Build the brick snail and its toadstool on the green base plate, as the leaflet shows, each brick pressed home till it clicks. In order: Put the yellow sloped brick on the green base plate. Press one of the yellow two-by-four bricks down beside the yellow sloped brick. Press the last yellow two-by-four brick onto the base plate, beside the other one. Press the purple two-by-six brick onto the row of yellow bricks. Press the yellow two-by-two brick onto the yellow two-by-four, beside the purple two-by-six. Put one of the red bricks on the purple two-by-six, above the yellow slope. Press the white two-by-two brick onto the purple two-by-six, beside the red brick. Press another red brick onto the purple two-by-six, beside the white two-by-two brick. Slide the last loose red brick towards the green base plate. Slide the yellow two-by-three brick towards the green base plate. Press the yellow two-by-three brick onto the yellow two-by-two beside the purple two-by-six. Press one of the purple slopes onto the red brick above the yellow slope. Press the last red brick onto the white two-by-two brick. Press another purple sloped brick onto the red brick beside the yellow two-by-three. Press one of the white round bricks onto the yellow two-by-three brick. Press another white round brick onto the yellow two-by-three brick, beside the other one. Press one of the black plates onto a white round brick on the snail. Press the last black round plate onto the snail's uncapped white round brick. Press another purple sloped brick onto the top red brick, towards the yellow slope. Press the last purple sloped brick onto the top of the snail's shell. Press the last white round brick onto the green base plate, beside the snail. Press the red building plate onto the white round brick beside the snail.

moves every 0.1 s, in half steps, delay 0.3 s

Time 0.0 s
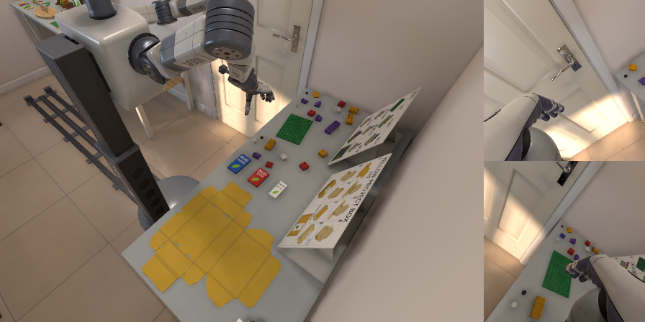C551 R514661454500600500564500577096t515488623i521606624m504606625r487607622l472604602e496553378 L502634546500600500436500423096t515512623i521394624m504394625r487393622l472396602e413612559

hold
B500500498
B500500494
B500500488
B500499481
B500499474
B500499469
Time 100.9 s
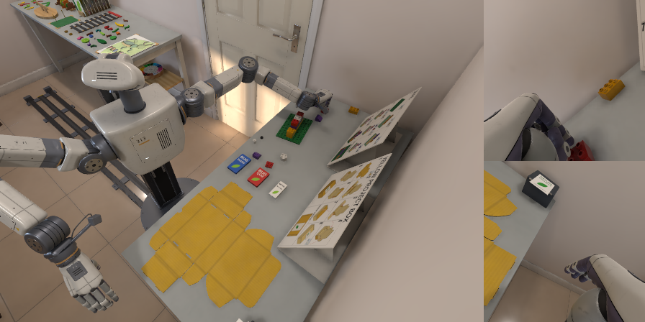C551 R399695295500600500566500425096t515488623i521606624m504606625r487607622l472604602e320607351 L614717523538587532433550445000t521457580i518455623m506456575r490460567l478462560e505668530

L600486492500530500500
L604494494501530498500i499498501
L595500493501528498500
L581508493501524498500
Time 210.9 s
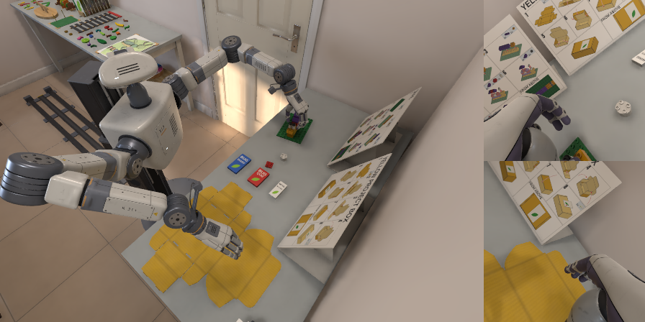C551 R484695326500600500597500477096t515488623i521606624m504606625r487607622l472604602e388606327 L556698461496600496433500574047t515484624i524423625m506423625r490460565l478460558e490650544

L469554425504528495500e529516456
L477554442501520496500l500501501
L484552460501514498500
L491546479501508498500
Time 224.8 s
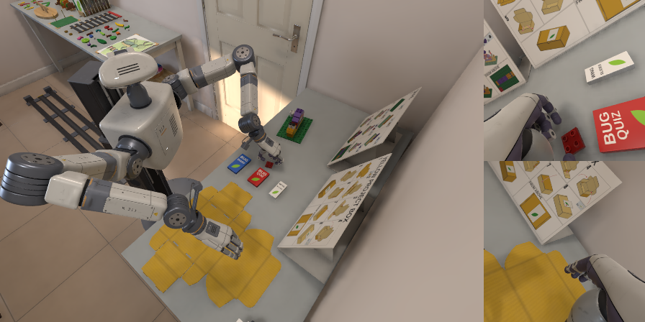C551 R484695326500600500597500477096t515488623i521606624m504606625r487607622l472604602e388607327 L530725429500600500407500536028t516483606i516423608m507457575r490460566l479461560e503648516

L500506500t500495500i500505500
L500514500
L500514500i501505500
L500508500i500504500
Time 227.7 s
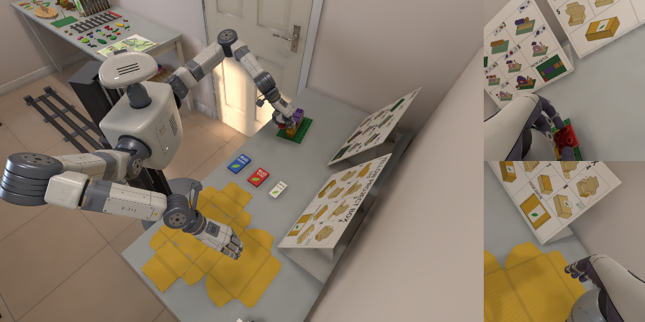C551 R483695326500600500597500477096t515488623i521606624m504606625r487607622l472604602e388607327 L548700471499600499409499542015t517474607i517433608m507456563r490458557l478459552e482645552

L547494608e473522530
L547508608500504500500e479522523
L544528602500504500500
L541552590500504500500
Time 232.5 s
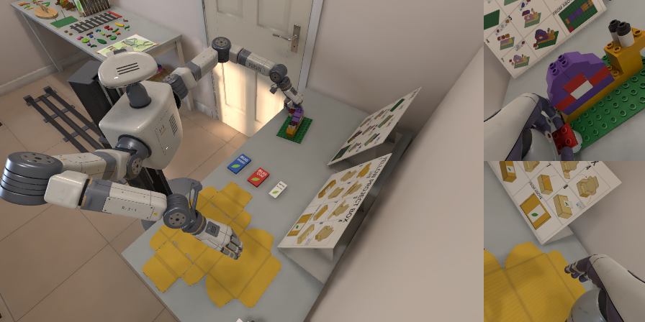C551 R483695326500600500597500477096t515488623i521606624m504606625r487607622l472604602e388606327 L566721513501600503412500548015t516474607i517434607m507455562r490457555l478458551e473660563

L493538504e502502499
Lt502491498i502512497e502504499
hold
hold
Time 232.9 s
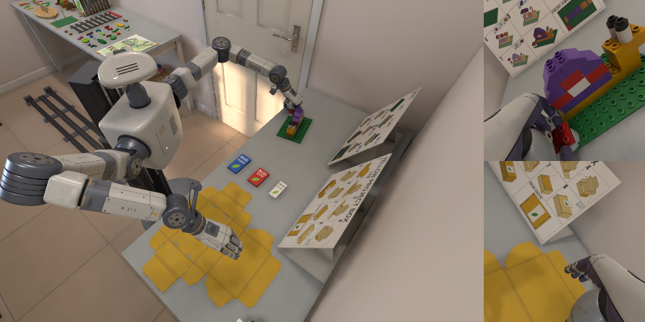C551 R483695325500600500597500477096t515488623i521606624m504606625r487607622l472604602e388606327 L565723513501600502412500548015t516473605i517431606m507455562r490457555l478458551e473659563

hold
L491536504t502490497i502513497
L490542506505500505500t502488497i502514497
L490544506504500507500t502487497i502515497
hold
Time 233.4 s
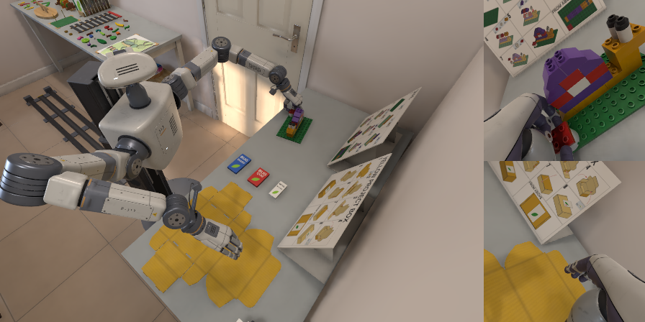C551 R483695326500600500597500477096t515488623i521606624m504606625r487607622l472604602e388607327 L565723513502600502412501547015t516473605i517431605m507455562r490457555l478458551e473659563

L490542506502502507500
hold
hold
hold
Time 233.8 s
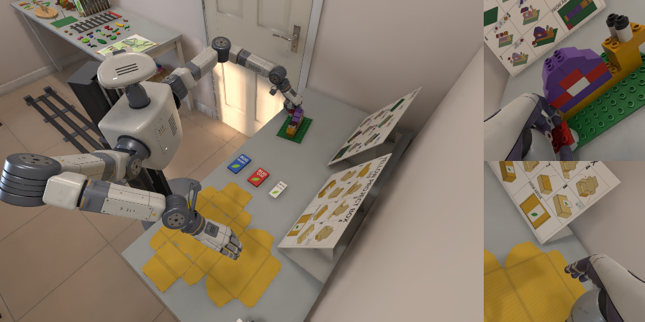C551 R483695325500600500597500477096t515488623i521606624m504606625r487607622l472604602e388607327 L565723513501600502412500547015t516473604i517432604m507455562r490457555l478458551e474659563

L495522503501502502500t501494499i501508499
L500504500500500500500t501500500i500501500
L502500501t500502500i500498500
L502498501t499504500i499497500
L500492500i500498500
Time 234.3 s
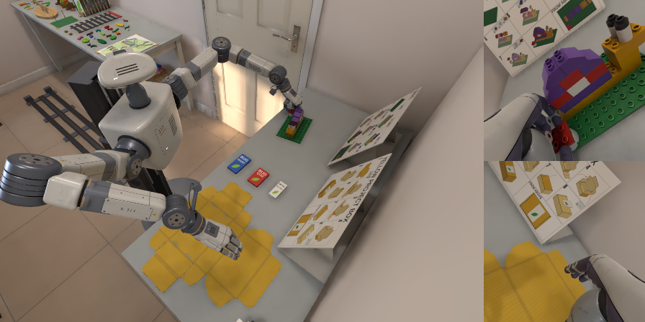C551 R483695326500600500597500477096t515488623i521606624m504606625r487607622l472604602e388607327 L565723513501600502412500547016t517473605i517431605m507455562r490457555l478458551e473660563

L500482500
L500466500t500502501i500499501m500501504r500502504l501501503
L500454500t500503501i499498502m500502507r500501503l500501503
L500440500m500501508r500502507l501502506
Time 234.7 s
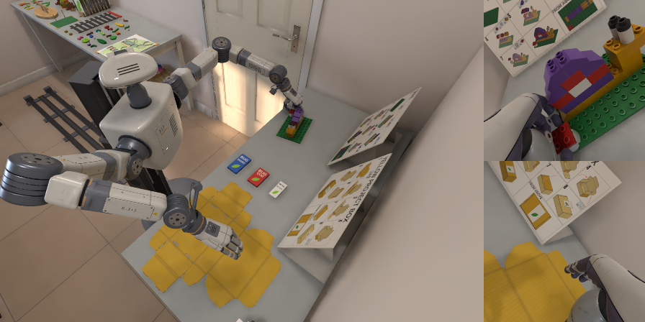C551 R484695326500600500597500477096t515488623i521606624m504606625r487607622l472604602e388607327 L566722513501600502412500547020t516477605i517429605m507455562r490457555l478458551e473659563

L500432500t501502501m500500507r500501504l500501503
L500426500i500499501e496476499
L500432500m500500503r500500502l500500502
L501454498
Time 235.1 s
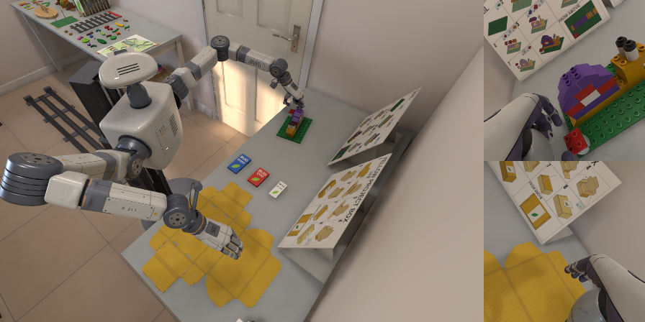C551 R484695326500600500597500477096t515488623i521606624m504606625r487607622l472604602e388607327 L566710513501600502412500547023t516480606i517427607m507456571r490459562l478460556e472657563

Lr500500502
Lr500500502l501500502
Lr500500502
hold
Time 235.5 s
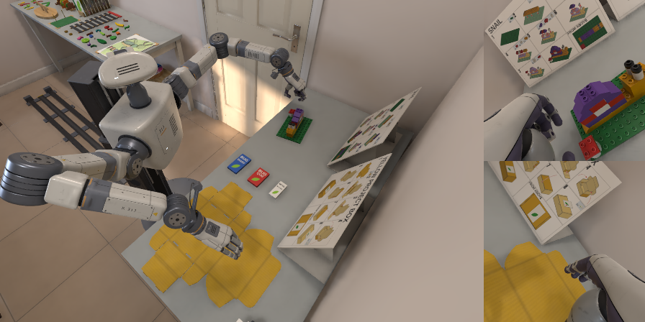C551 R483695326500600500597500477096t515488623i521606624m504606625r487607622l472604602e388606327 L565701513501600502412500547024t517480606i517426608m507456574r490459564l478461558e472654563

L500500500t504498501i499497502m500500501
Lt525485504i499482507m499501515r500501507l500500501
Lt544465497i501455504m497472546r499493532l499500516
Lt546447483i505445495m497419544r494453553l493479540
Lt524439469i508452482m499398513r494408533l482436537
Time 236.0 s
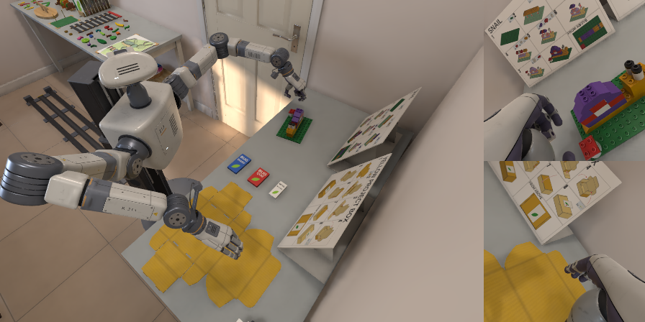C551 R484695326500600500597500477096t515488623i521606624m504606625r487607622l472604602e388606327 L566701513501600502412500547023t524477609i516421611m506457578r490460567l479461560e472654563

Lt498448467i509475484m501424486r494409501l481421509
Lt485468480i507490490m501468482l487444489
Lt489487493i502501501m500493495r499483488l497479488
Lt496504505i495522519m499519511r500506504l500497498
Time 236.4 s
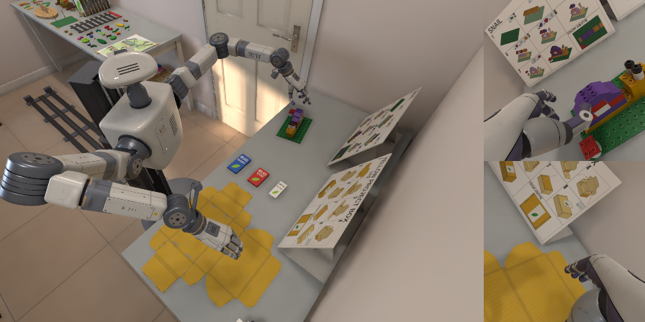C551 R484695326500600500597500477096t515488623i521606624m504606625r487607622l472604602e388606327 L566701513501600502412500547038t572419588i522362603m504368619r484393621l467420606e472654563

Lt495521512i491556530m499567515r502543517l502518510
Lt484535513i492581523m501596483r505586498l511560507
Lt472544503i496566508m503577457r507584461l516575478
Lt472537494m502535457r506551451l513553460
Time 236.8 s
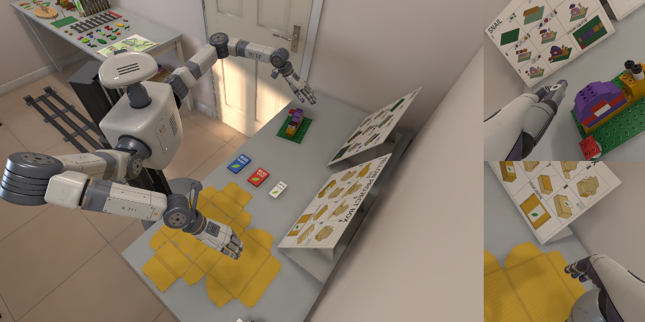C551 R484695326500600500597500477096t515488623i521606624m504606625r487607622l472604602e388606327 L566701513501600502412500547018t558401578i522370610m504365617r483367608l460384592e472654563

hold
Li500504499m500502493l504502487
Lt494503497m500501495r500500494l501500495
L500498500499502498500t497501498l501500496
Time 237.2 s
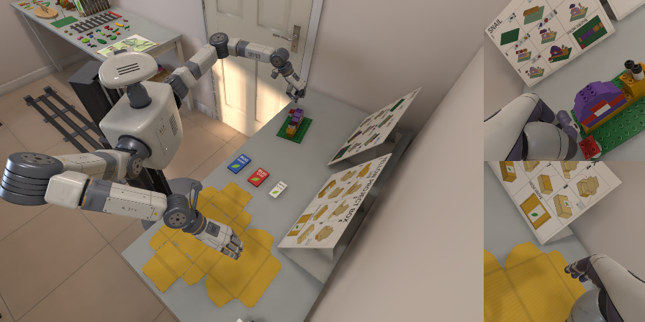C551 R484695326500600500597500477096t515488623i521606624m504606625r487607622l472604602e388606327 L566701513501600502412500547000t530448585i517450625m506456581r490459575l476461569e472654563

L499492502494502490500t497501498i500501500
L497500503488500482500t499501498
L496518505484500477500t499500499i500501500r500500499
L495540505484500477500
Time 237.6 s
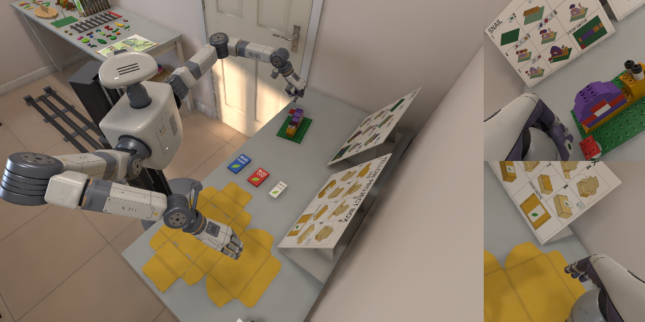C551 R484695326500600500597500477096t515488623i521606624m504606625r487607622l472604602e388606327 L566700513504600501412503548000t522455581i517451625m506457574r490460567l478461560e471655564

L497556503486500482500
L498558501489500487500
L498550499
L500534500
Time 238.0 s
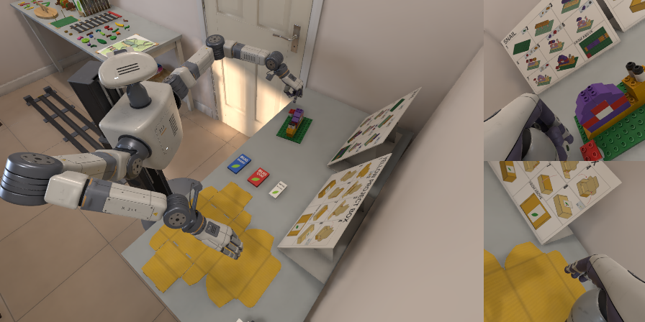C551 R483695326500600500597500477096t515488623i521606624m504606625r487607622l472604602e388606327 L565705514517598492414519547000t521456580i517453624m506457574r490460566l478461560e464661569

hold
hold
hold
L500508500
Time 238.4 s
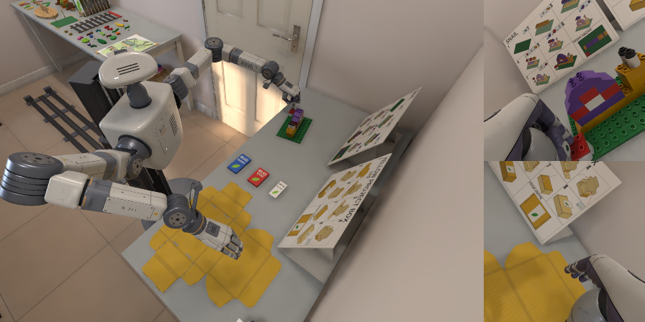C551 R484695326500600500597500477096t515488623i521606624m504606625r487607622l472604602e388606327 L566714514521597488415525546000t521456580i517453624m506457574r490460566l478461560e463663570

L500516500
L500518500
L500514500
L498518501
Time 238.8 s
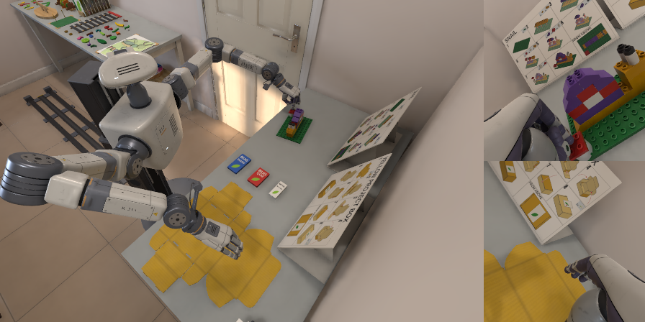C551 R483695326500600500597500477096t515488623i521606624m504606625r487607622l472604602e388606327 L565715514521597488415524546000t521456580i517453624m506457574r490460566l478461560e463663570

L495532503501500502500i500498501
L495542505503500505500
L493552504504500509500
L495554505i500499500
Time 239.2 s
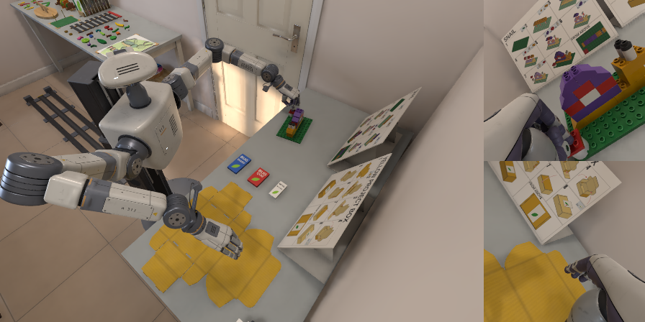C551 R483695326500600500597500477096t515488623i521606624m504606625r487607622l472604602e388606327 L565717514523597488415526546000t521456580i517453624m506457574r490460566l478461560e463664570

hold
Li500501500
L497550503
L499528502503500505500i500499501e503492497
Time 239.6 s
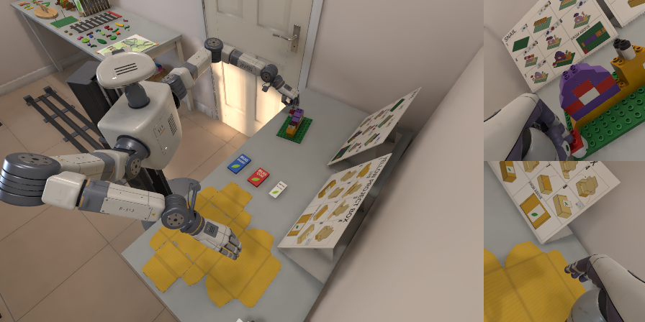C551 R483695325500600500597500477096t515488623i521606624m504606625r487607622l472604602e388606327 L565717514523597488415526546000t521456580i517450625m506457574r490460566l478461560e463664570

L502504499501500502500i500502500e500494500
L504490499e500496500
L502476499i500502499e500496500
L500462500e498488499
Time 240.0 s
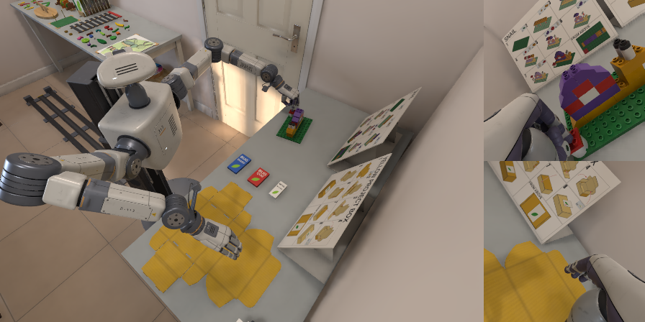C551 R483695326500600500597500477096t515488623i521606624m504606625r487607622l472604602e388607327 L565717514522597488415525546000t521456580i517451625m506457574r490460566l478461560e463663570

L498458499i500501500e498492501
L500472500e498498501
Li500499500e500498500
hold
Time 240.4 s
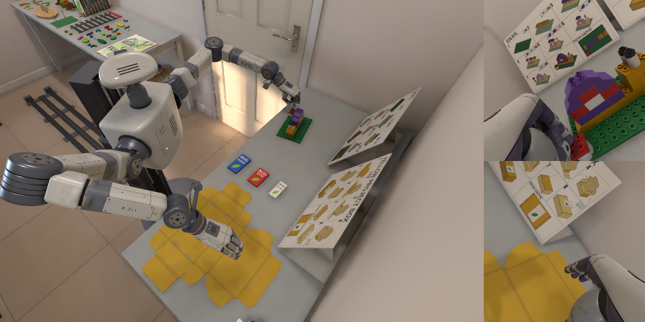C551 R483695326500600500597500477096t515488623i521606624m504606625r487607622l472604602e388607327 L565711514522597488415525546000t521456580i517453624m506457574r490460566l478461560e463662570

hold
hold
L494474498i500498501
L484446498
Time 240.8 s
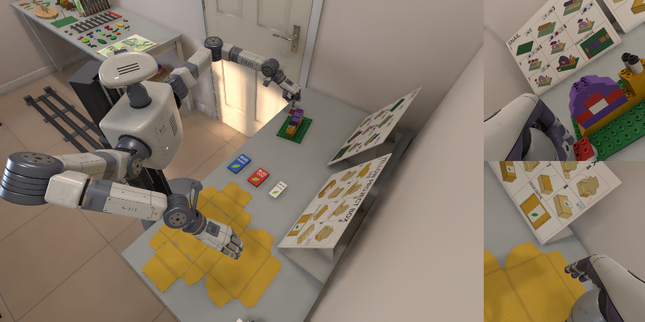C551 R484695326500600500597500477096t515488623i521606624m504606625r487607622l472604602e388606327 L565709514521597488415524546000t521456580i518454624m506457574r490460566l478461560e463662570

L464424496
L446420493
L438426491
L444440493
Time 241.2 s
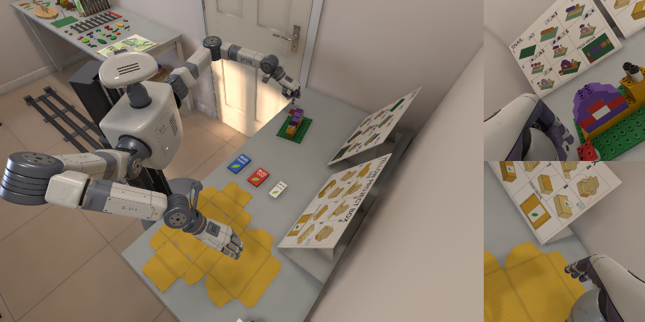C551 R484695326500600500597500477096t515488623i521606624m504606625r487607622l472604602e388606327 L562701513522597488415525546000t521456580i518452625m506457574r490460566l478461560e460661571

L454462495
L464478496
L480492497
hold
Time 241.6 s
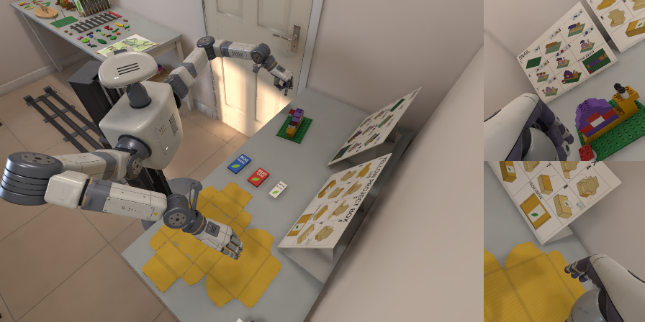C551 R483695326500600500597500477096t515488623i521606624m504606625r487607622l472604602e388606327 L550688512522597488415525546000t521456580i518452625m506457574r490460566l478461560e453663574

hold
hold
hold
hold
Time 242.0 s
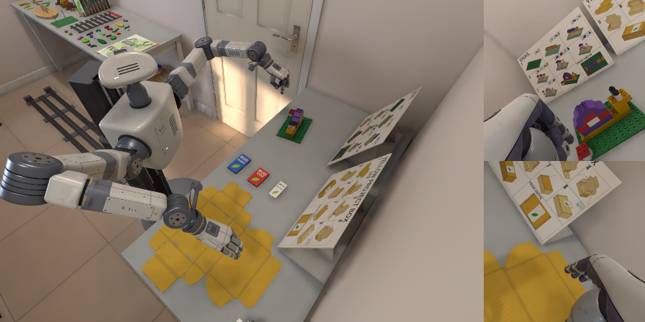C551 R484695326500600500597500477096t515488623i521606624m504606625r487607622l472604602e388606327 L548687511522597488415525546000t521456580i518452625m506457574r490460566l478461560e452664575

Lt500500508i499491502m500500504r500500501
L500500500t498509529i499473504m499497520r499502513l500502505
Lt496533542i500455502m498475542r498489539l500500526
Lt495551533i503456499m498451543r497453553l496475546
Lt497545515i502465496m499443528r498436539l493441538
Lt498528501i503479496m500461509r499452516l493440516
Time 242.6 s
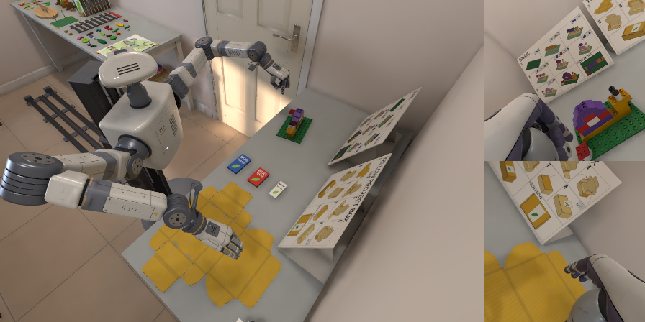C551 R484695326500600500597500477096t515488623i521606624m504606625r487607622l472604602e388606327 L548687511521597488415524546000t520459600i517438628m505456588r490462575l478463563e452664575

Li502488497m500481501r500474500l499463498
Lr500489498l501486495
Ll501494497
Ll500496497
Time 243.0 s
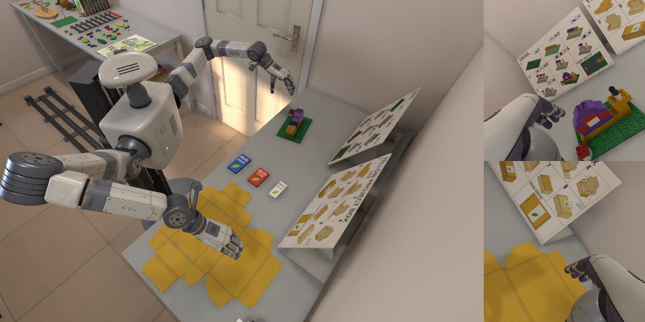C551 R484695326500600500597500477096t515488623i521606624m504606625r487607622l472604602e388606327 L548687511521597488415524546096t515510624i520397625m504398626r487402623l471406607e452664575

hold
Ll500498499
hold
hold
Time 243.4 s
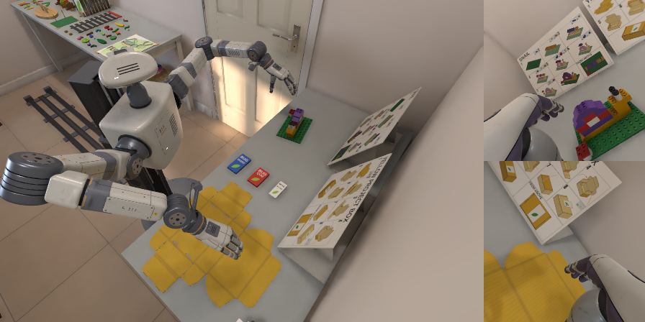C551 R484695326500600500597500477096t515488623i521606624m504606625r487607622l472604602e388606327 L548687511521597488415524546096t515512623i521394624m504394626r487393621l472397603e452664575

hold
hold
hold
hold
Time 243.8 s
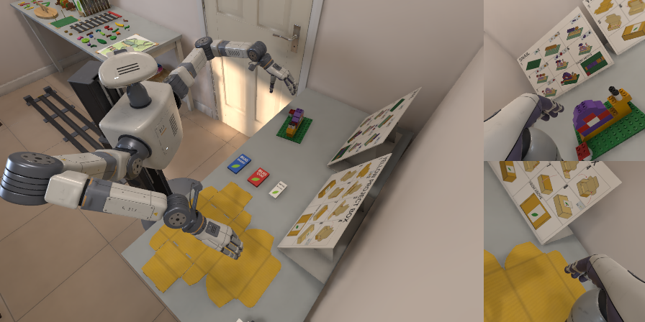C551 R484695326500600500597500477096t515488623i521606624m504606625r487607622l472604602e388606327 L548687511521597488415524546096t515512623i521394624m504394626r487393621l472395602e452664575

hold
hold
hold
hold
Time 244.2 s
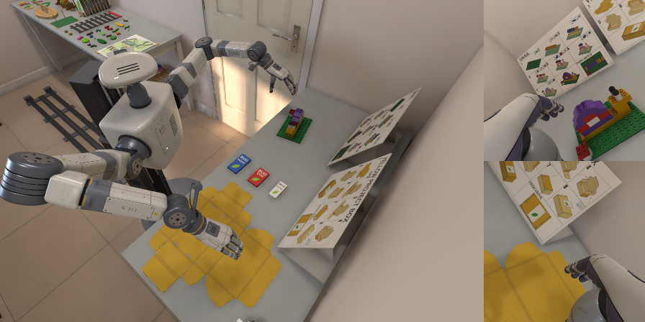C551 R484695326500600500597500477096t515488623i521606624m504606625r487607622l472604602e388606327 L548687511521597488415524546096t515512623i521394624m504394626r487393621l472395602e452664575

hold
hold
hold
hold
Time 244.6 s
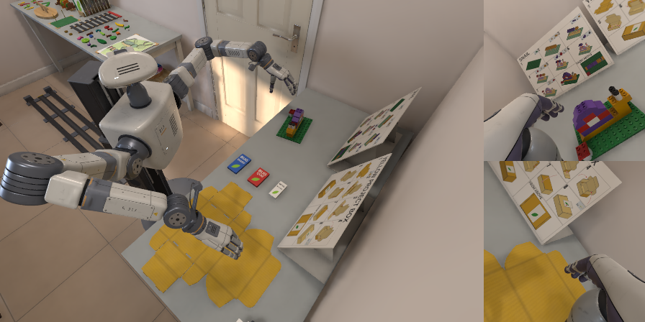C551 R484695326500600500597500477096t515488623i521606624m504606625r487607622l472604602e388606327 L548687511521597488415524546096t515512623i521394624m504394626r487393621l472395602e452664575

done
